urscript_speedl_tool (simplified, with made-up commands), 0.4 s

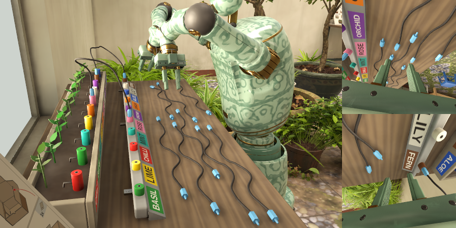R -123 332 1408, -35 84 41, -87 -13 -47, 36. L 7 323 1084, 10 87 -48, 95 6 30, 36. Base. Camera 437, 0 37 93, 100 -1 0

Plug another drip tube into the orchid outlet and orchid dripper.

right: speedl(in_tool([0.047, -0.004, 0.035, 0.03, -0.27, -0.44]), a=5)
right: rq_move(171)
left: speedl(in_tool([-0.093, 0.043, 0.139, -0.01, -0.37, 0.15]), a=5)
left: rq_move(171)
set_base([0.000, 0.000, 0.000])
